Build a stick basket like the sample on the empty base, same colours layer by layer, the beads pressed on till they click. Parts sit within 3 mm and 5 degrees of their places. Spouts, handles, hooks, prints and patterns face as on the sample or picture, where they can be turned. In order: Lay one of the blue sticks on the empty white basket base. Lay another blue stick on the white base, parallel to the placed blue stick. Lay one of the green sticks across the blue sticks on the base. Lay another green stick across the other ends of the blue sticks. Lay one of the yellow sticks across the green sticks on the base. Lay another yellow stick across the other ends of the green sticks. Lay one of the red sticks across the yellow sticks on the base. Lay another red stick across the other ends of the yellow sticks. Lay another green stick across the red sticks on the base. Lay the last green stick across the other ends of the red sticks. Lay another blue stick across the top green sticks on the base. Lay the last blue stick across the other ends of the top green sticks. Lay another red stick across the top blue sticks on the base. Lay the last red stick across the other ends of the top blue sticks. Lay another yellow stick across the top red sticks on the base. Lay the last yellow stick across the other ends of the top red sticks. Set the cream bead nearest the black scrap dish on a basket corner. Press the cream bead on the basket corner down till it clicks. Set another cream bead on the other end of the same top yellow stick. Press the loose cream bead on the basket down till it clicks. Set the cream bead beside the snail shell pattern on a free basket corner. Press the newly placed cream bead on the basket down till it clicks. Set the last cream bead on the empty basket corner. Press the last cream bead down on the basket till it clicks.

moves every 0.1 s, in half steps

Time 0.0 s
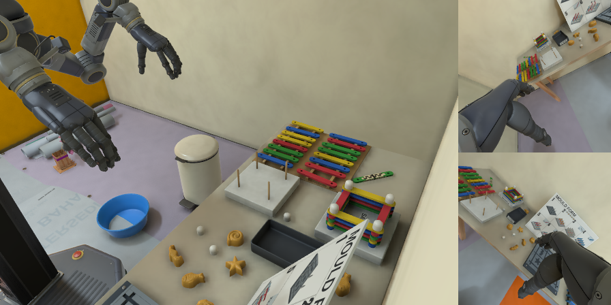C536 R428585378500600500590500457096t515488623i521606624m504606625r487607622l472604602e367551322 L440592488500600500410500543096t515512623i521394624m504394625r487393622l472396602e372597526

R496498500 L498498500
B502502500
L496498498 B506506500
R500500500 B512512500
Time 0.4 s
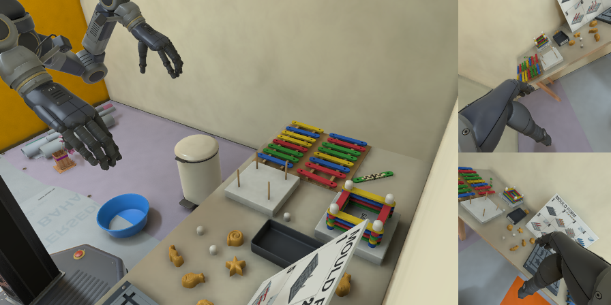C536 R428585378500600500590500457096t515488623i521606624m504606625r487607622l472604602e368551322 L441591489500600500410500543096t515512623i521394624m504394625r487393622l472396602e373597526

B518518500
B524524500
B529530500
B534534500
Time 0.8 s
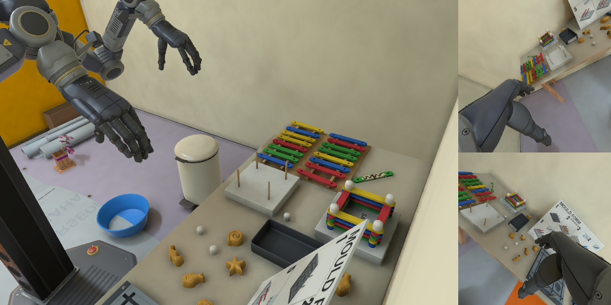C536 R445585384500600500590500457096t515488623i521606624m504606625r487607622l472604602e382551327 L457592494500600500410500543096t515512623i521394624m504394625r487393622l472396602e387597531

B538538500
B542541501
B544545501
B546547500
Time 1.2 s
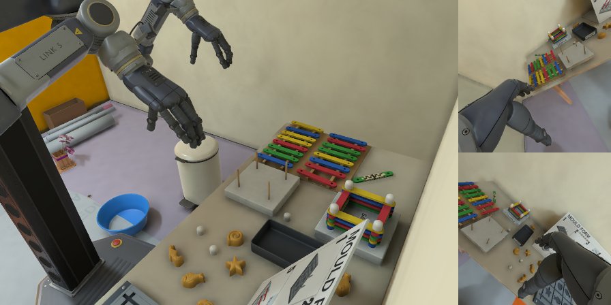C536 R470585393500600500590500457096t515488623i521606624m504606625r487607622l472604602e406551336 L482592503500600500410500543096t515512623i521394624m504394625r487393622l472396602e410597540

B548548500
B549549500
B549549500
B548548500
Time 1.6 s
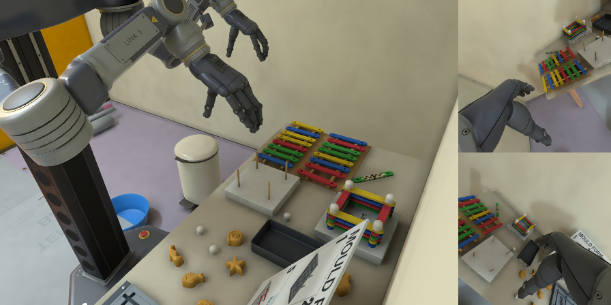C536 R496585402500600500590500457096t515488623i521606624m504606625r487607622l472604602e435551346 L507592512500600500410500543096t515512623i521394624m504394625r487393622l472396602e439597550

B546546501
B544544500
R494498498 B541541500
B537537500
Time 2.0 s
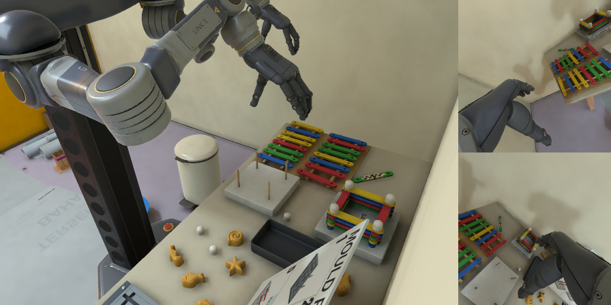C536 R525585413500600500590500457096t515488623i521606624m504606625r487607622l472604602e461551355 L536592523499600500410500543096t515512623i521394624m504394625r487393622l472396602e465597559

B532533500
B528528500
B523523500
B517517501
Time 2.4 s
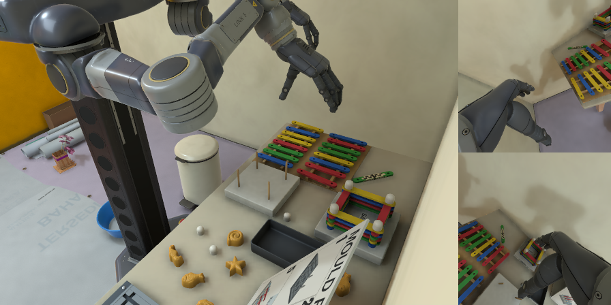C536 R540586418500600500590500457096t515488623i521606624m504606625r487607622l472604602e478551361 L552592528499600500410500543096t515512623i521394624m504394625r487393622l472396602e482597565

B511512500
B506506500
hold
hold
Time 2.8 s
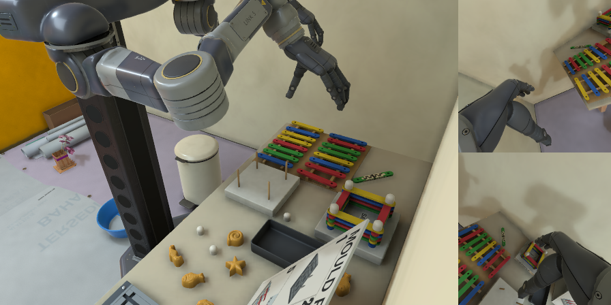C536 R543585419500600500590500457096t515488623i521606624m504606625r487607622l472604602e482551362 L554592529500600500410500543096t515512623i521394624m504394625r487393622l472396602e486597567

hold
hold
hold
hold
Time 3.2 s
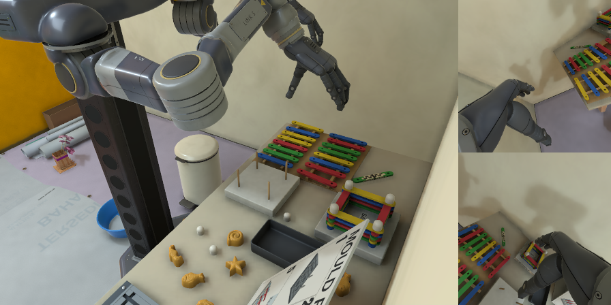C536 R543585419500600500590500457096t515488623i521606624m504606625r487607622l472604602e482551363 L555592529499600500410500543096t515512623i521394624m504394625r487393622l472396602e486597567

Lr500504501
Li501500500m501500500r500524499l501512505
Li502500500m502500500r501558481l504543504
Li502500500r502559455l507563480
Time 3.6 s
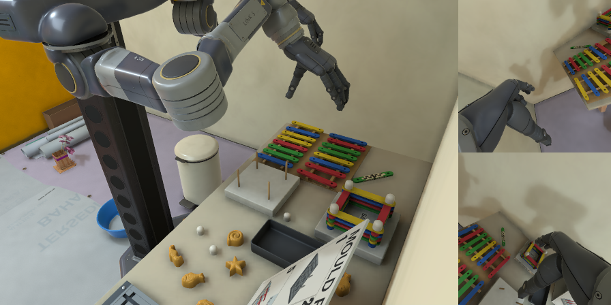C536 R543585419500600500590500457096t515488623i521606624m504606625r487607622l472604602e482551363 L554592529500600500410500543096t515512623i522395624m505394625r488438613l474426609e486597567

Lr503537450l506550456
Lr501511468l502522458
Lr501501489l500502477
Ll500499492
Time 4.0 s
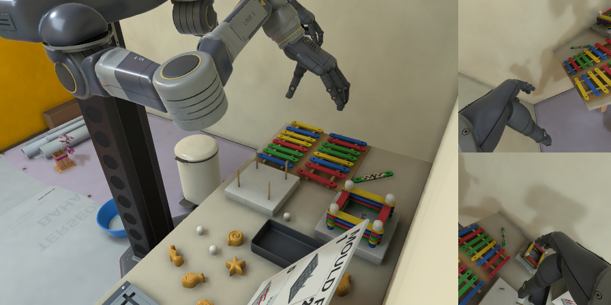C536 R543585419500600500590500457096t515488623i521606624m504606625r487607622l472604602e482551363 L554592529500600500410500543096t515512623i523394624m506394625r490460570l478462563e486597567

R496498498 L496500498t500495501i501509501m500506500r500499495l501499496
R494498496 L495506492t500488501i501515501m500512500
R492498493 L491510485t500488501i500514500m500512500
R491500489 L491512481t500487500i500511500m500512500
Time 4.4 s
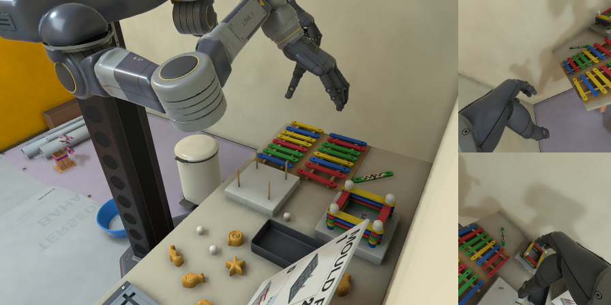C536 R542585418500600500590500457096t515488623i521606624m504606625r487607622l472604602e482551362 L554593528500600500410500543080t515502624i524409625m506404625r490460566l479461560e486598566

R487500485 L491512481t500488500i500512500m500512500
R483498481 L491512483t500487500i500513500m500512500
R478498476 L491514483t500487500i500512500m500512500
R476498472 L491514483t500489500i500512500m500512500
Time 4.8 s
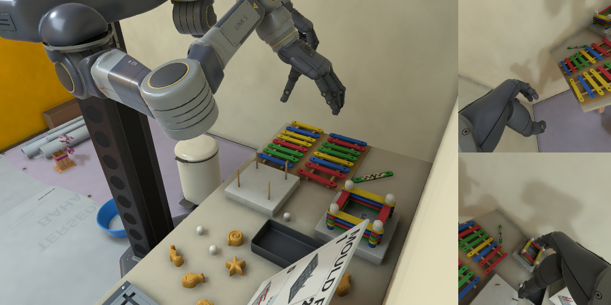C536 R539585414500600500590500457096t515488623i521606624m504606625r487607622l472604602e478552358 L552597524500600500410500543047t515485624i524425625m506421625r490460566l479461560e485601564

R472498468 L491512483t500490500i500511500m500512500
R469500463e468500471 L493512483t500491500i500505500m500512500
R467500461 L493514483t500491500i500504500m500505500
R465498457 L491514483t500497500m500504500
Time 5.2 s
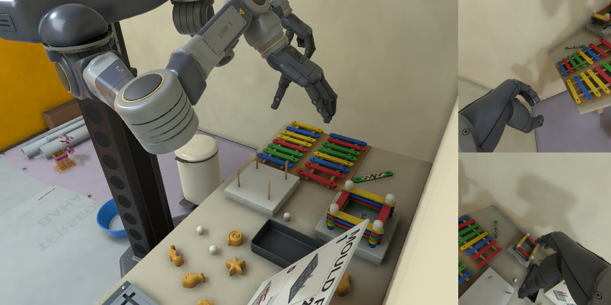C536 R532585406500600500590500457096t515488623i521606624m504606625r487607622l472604602e471553352 L551600520499600500410500543026t515474624i524433625m506433625r490460566l479461560e484604563

R462498453 L491512483t500497500
R460500451 L491512483t500497499i500503499m500504499
R458500449e441508463 L491514483t500499500i500501500m501501500
R454498444 L491514483t500499500
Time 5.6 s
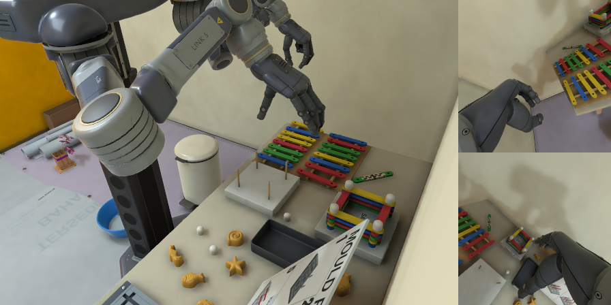C536 R525585397500600500590500457096t515488623i521606624m504606625r487607622l472604602e459555344 L550603517499600500410500543021t515472624i524436625m506436625r490460566l479461560e482606561

R452498442 L491512483i500499500m500499500e499516484
R452500442 L493512485i500499500
R451500440 L493514483
R449498438 L493514483
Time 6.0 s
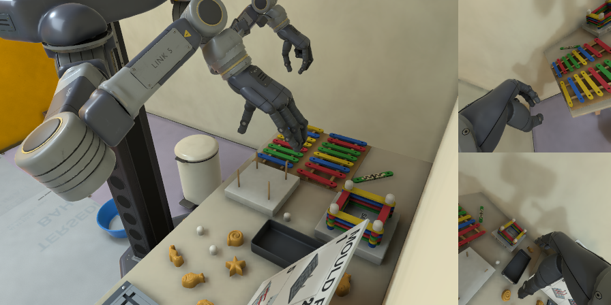C536 R513585382500600500590500457096t515488623i521606624m504606625r487607622l472604602e442560338 L548607513500600500410500543022t515472624i524435625m506435625r490460566l479461560e481609558

R449498436e411520485 L491514483
R449500436e408520491 L491514485
R449500436e412524499 L493514485
R447500438e411528505 L493512485
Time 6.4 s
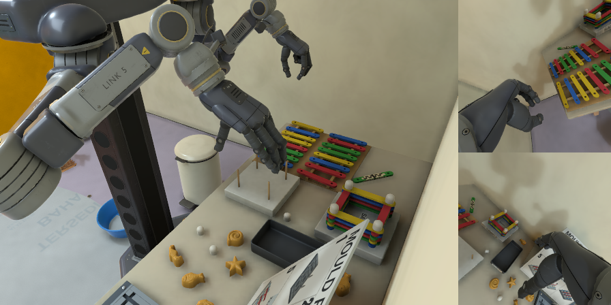C536 R501585368500600500590500457096t515488623i521606624m504606625r487607622l472604602e422565336 L547610510499600500410500543022t515472624i524435625m506435625r490460566l479461560e480612555

R449498436 L493514485
R449498438 L493514485
R449498438 L493514483
R451500440 L493514483
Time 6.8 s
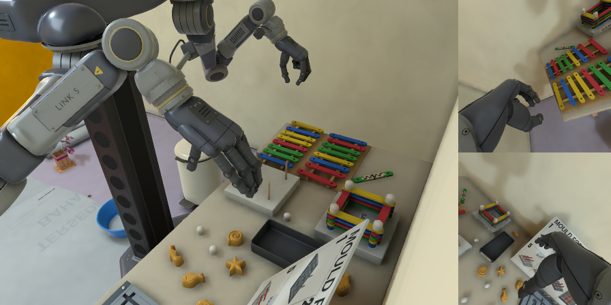C536 R490585354500600500590500457096t515488623i521606624m504606625r487607622l472604602e405572340 L546613506500600500410500543022t515472624i524435625m506435625r490460566l479461560e478615553

R451500440e438520525 L493514485
R452500442e444516526 L493514485
R454498444e454516524 L493514485500500498500
R456498448e460516523 L493514487
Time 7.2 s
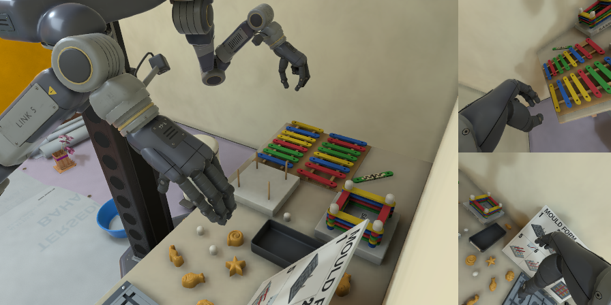C536 R480585342500600500590500457096t515488623i521606624m504606625r487607622l472604602e392577346 L545617503500600500410500543022t515472624i524435625m506435625r490460566l479461560e476617549

R458498451 L493514487
R462500453 L493514485
R463500455 L493514485
R465498459 L493514485
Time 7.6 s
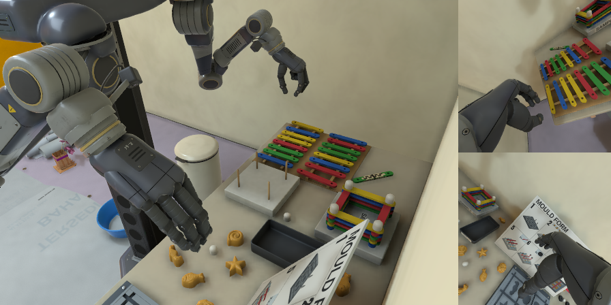C536 R472585331500600500590500457096t515488623i521606624m504606625r487607622l472604602e386580350 L543620499500600500410500543022t515472624i524435625m506435625r490460566l479461560e474620546

R469498463 L493514485
R472498468e485500509 L493514485
R474498472e485498509 L493514485
R478498476e489500507 L493514485
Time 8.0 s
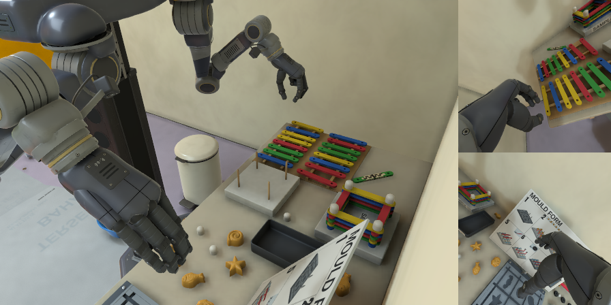C536 R466585324500600500590500457096t515488623i521606624m504606625r487607622l472604602e383580352 L542623496500600500410500543022t515472624i524435625m506435625r490460566l479461560e472622543

R479500480e492500505 L493514487
R483500485 L493514487e491512481
R489498489 L493512485e489510481
R493498491 L493512485e487506483
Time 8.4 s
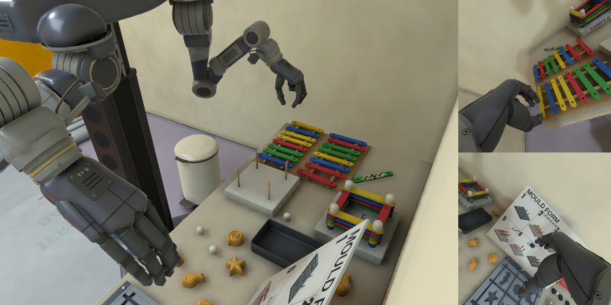C536 R463585320500600500590500457096t515488623i521606624m504606625r487607622l472604602e382580353 L541626492500600500410500543022t515472624i524435625m506435625r490460566l479461560e469624539

R494498496 L493512489
L494506494
hold
L500500502
